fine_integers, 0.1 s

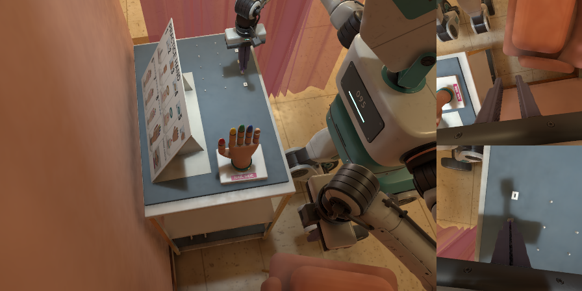R 353 -374 814, -1 0 -100, 100 -2 -1, 2. L 370 282 1020, -1 1 -100, 6 100 1, 25. Base. Camera 594 403 1742, -8 -45 -89, -98 20 -1
35325,-37365,81413,-22346,-22010,42,179,36977,28244,101980,-985,-31312,-97,2539,0,0,0

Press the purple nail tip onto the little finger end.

35627,-36039,83313,-22537,-21814,42,0,36974,28255,101979,-985,-31314,-94,2539,0,3,5
